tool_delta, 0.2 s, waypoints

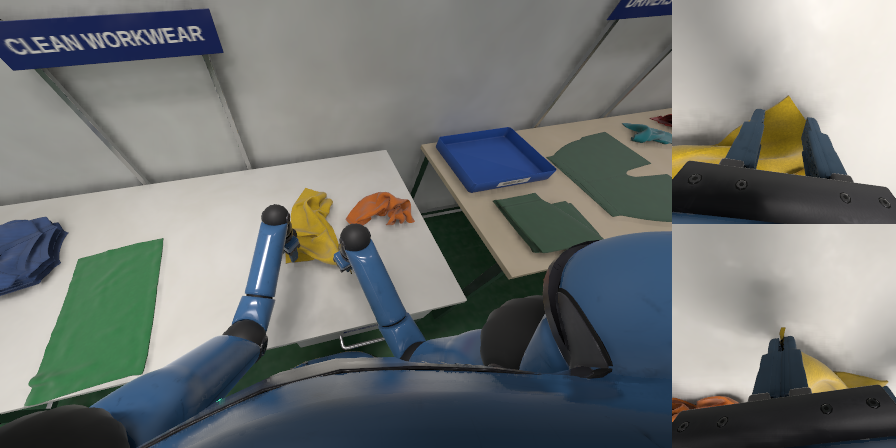R 41 726 336, -3 99 12, -85 4 -53, 4. L -170 760 398, 0 100 0, -80 0 60, 43. Base. Head -12 55. Camera 1622, 0 82 57, 100 0 0

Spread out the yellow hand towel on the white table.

R500500500500500500496 L499501512500500500500 B500500500
